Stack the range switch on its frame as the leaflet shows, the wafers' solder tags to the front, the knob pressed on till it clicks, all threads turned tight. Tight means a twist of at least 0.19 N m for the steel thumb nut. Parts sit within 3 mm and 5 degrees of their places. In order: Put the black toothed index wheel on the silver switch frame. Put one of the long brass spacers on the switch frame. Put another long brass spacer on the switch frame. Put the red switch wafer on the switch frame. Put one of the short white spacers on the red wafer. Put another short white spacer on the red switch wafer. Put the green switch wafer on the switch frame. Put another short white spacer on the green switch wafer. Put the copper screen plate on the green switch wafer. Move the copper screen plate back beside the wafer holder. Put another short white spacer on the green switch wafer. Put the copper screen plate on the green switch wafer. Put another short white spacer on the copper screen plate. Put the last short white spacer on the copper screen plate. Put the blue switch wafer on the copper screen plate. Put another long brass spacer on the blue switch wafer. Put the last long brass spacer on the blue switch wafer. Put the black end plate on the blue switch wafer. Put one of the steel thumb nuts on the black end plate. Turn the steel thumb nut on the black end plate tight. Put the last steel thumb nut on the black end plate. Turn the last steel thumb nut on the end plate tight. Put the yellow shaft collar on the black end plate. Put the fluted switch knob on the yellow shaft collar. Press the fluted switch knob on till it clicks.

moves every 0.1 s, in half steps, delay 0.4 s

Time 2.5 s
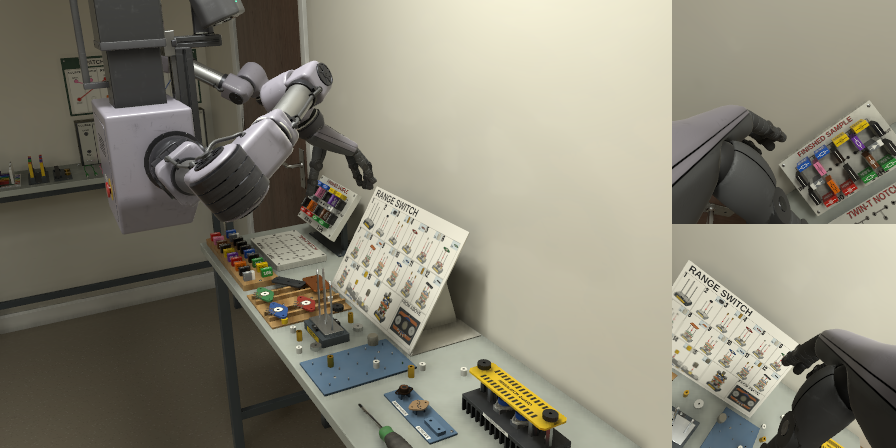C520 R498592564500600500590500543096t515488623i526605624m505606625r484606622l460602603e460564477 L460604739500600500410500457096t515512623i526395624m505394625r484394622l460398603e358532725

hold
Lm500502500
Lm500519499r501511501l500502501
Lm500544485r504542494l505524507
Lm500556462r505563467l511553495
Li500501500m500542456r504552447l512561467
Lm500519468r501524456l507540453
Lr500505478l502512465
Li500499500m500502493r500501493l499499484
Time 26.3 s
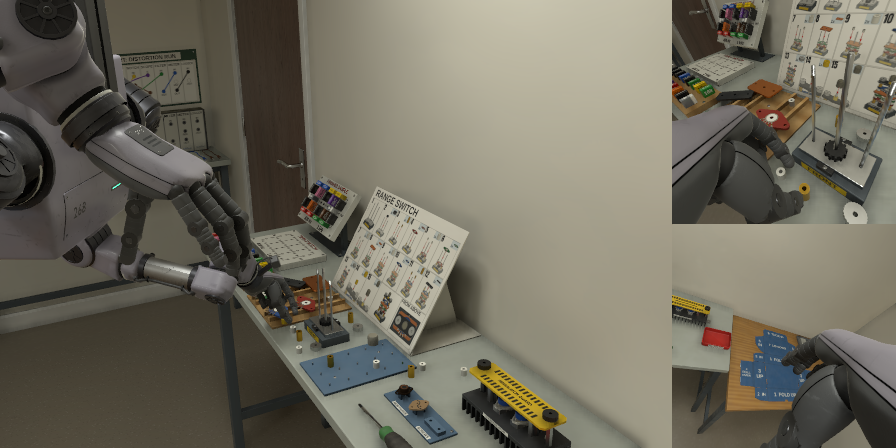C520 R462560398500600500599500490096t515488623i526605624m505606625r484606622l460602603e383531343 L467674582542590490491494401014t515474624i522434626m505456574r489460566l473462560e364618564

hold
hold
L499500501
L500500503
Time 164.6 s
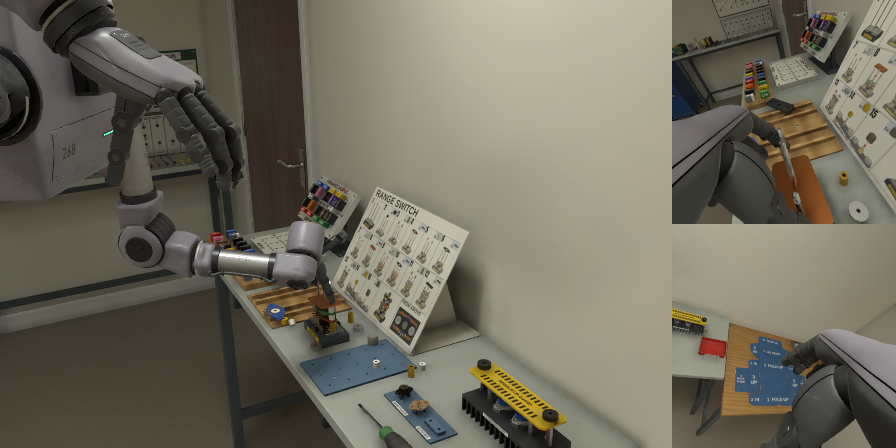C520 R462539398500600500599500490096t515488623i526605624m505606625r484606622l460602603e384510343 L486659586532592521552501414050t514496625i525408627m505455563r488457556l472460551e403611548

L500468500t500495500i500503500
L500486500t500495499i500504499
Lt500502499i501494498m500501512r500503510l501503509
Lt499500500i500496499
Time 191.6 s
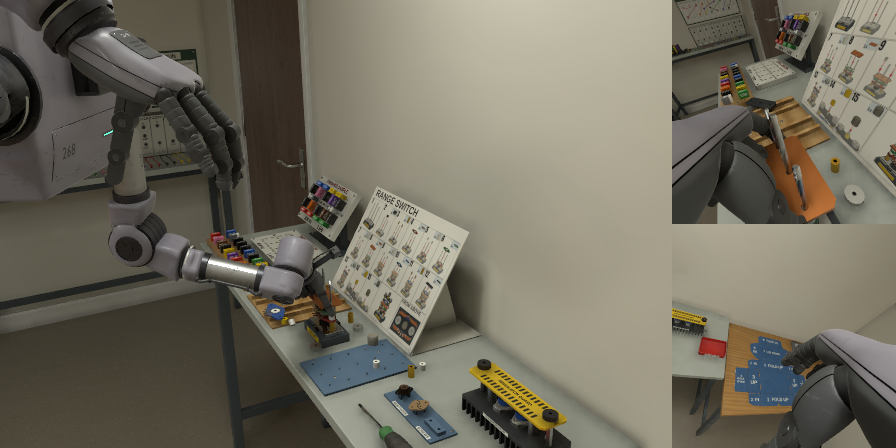C520 R462539398500600500599500490096t515488623i526605624m505606625r484606622l460602603e384510343 L486668587537592517536502407060t515503625i525402625m505455563r488457556l472460551e398611549

hold
L500498500
hold
L500498500
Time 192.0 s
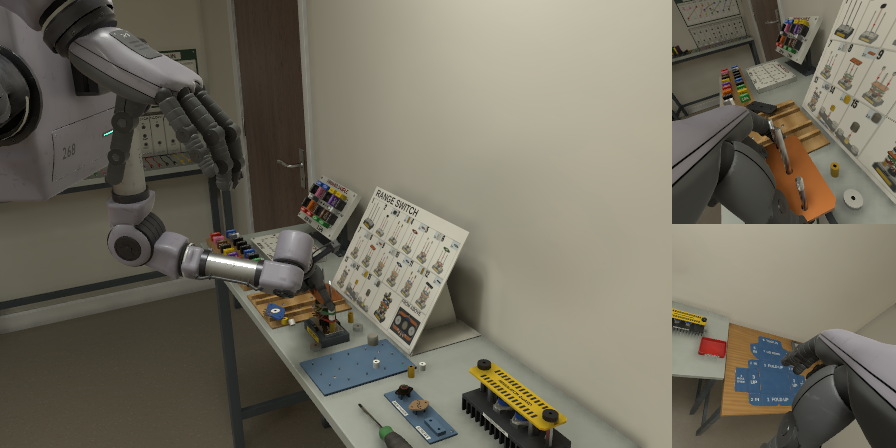C520 R462539398500600500599500490096t515488623i526605624m505606625r484606622l460602603e384510343 L486664587537592517536502407060t515503625i525402625m505455563r488457556l472460551e397610549

L500488500
L500480500
L500476500
L500476500
L500484500
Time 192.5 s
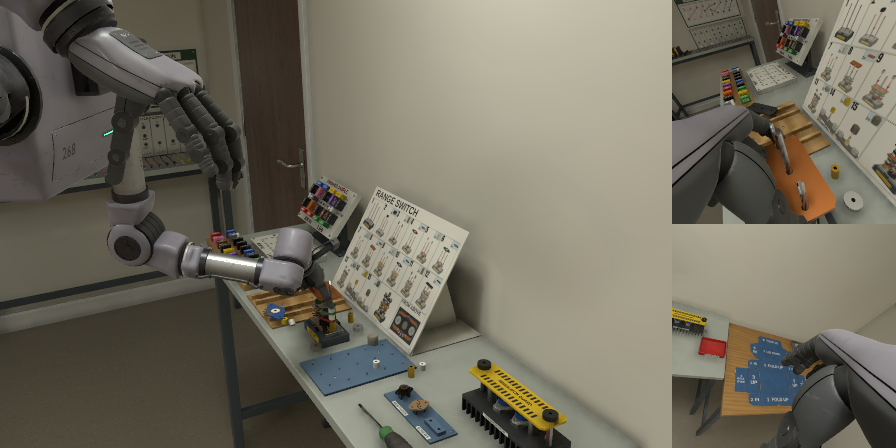C520 R462539398500600500599500490096t515488623i526605624m505606625r484606622l460602603e384510343 L486663587537592517536503407060t515503625i525402625m505455563r488457556l472460551e397610549

hold
L500498500500504500500
hold
hold
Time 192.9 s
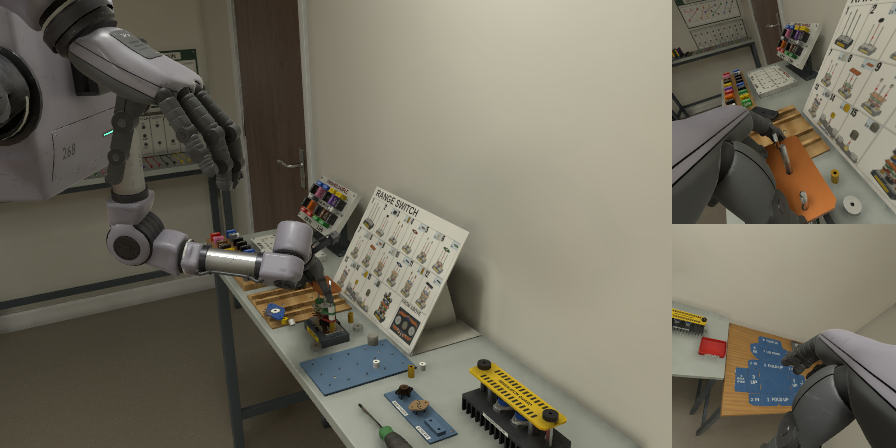C520 R462539398500600500599500490096t515488623i526605624m505606625r484606622l460602603e384510343 L486659587537592517536502407060t515503625i525402625m505455563r488457556l472460551e397610550

hold
hold
L500482500
L500466500
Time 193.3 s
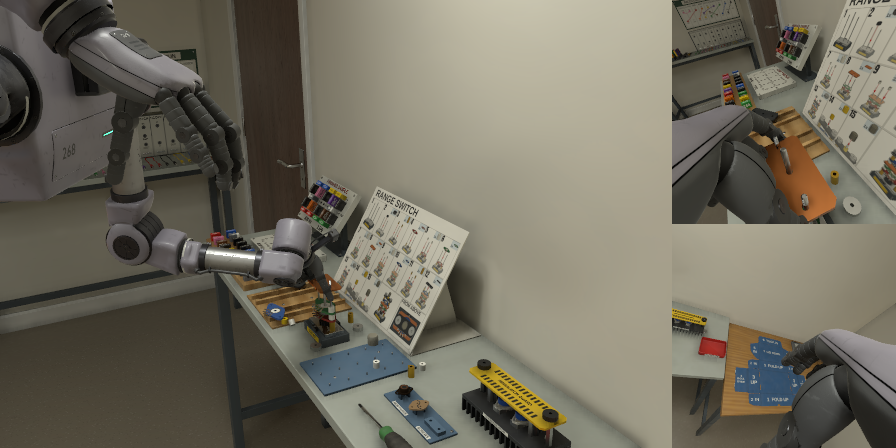C520 R462539398500600500599500490096t515488623i526605624m505606625r484606622l460602603e384510343 L486658587537592516535503406060t516503625i525402625m505455563r488457556l472460551e396610550

L500456500
L500452500
L500454500
L500464506
L506472524500502500500
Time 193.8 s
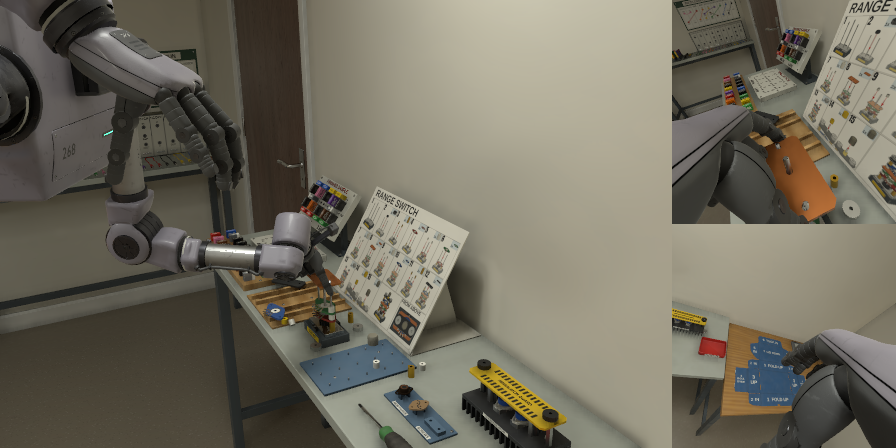C520 R462539398500600500599500490096t515488623i526605624m505606625r484606622l460602603e384510343 L486654587537592516535502406060t516503625i525402625m505455563r488457556l472460551e396610550

L511482547499504501500
L516498573497506503500
L516518590497508503500
L509546588499510501500
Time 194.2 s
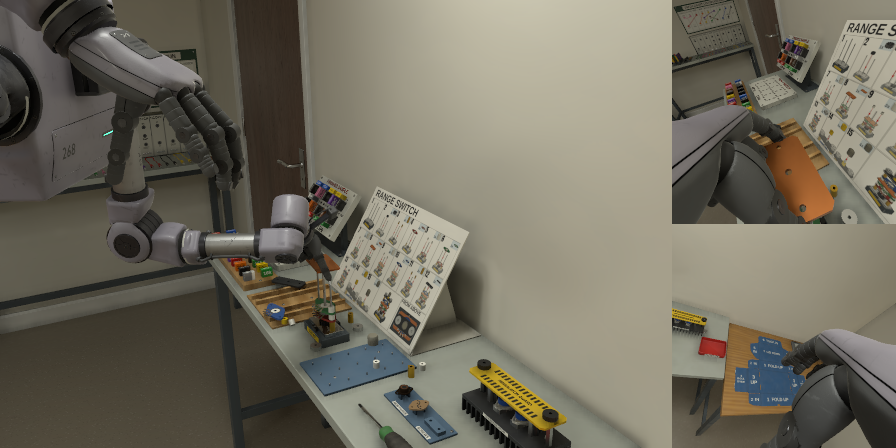C520 R462539398500600500599500490096t515488623i526605624m505606625r484606622l460602603e384510343 L486645588537592516534502406059t513503625i525402625m505455563r488457556l472460551e396610552

L502572578497512500500t506468500i497536499
L495592562499512499500
L494598552500512497500
L492602546501510499500
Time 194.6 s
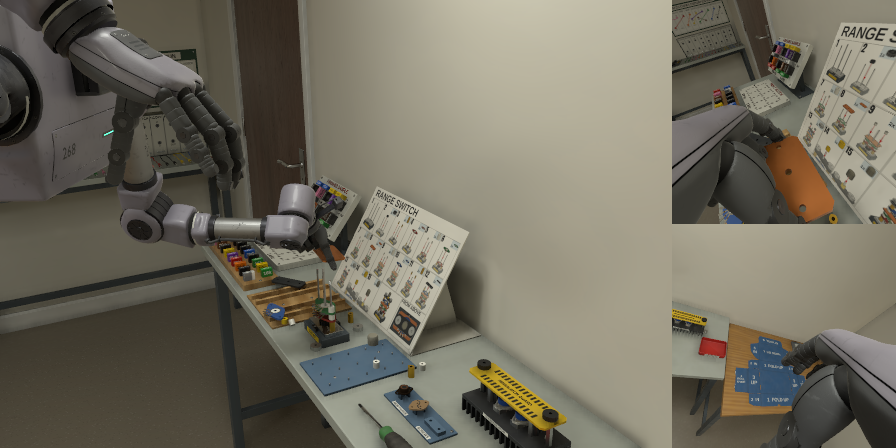C520 R462539399500600500599500490096t515488623i526605624m505606625r484606622l460602603e384510343 L490646603536592512530501404059t513503625i525402625m505455563r488457556l472460551e398606569

L494596544503510497500
L496576531503508497500
L497552520503506497500
L500528508
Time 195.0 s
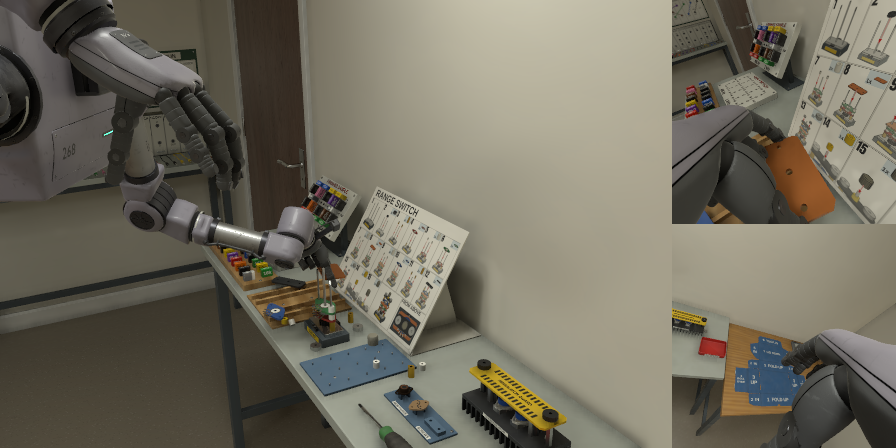C520 R462539398500600500599500490096t515488623i526605624m505606625r484606622l460602603e384510343 L489666617538592508521500402059t515503625i525402625m505455563r488457556l472460551e397602576

hold
hold
L500500500
L500502500
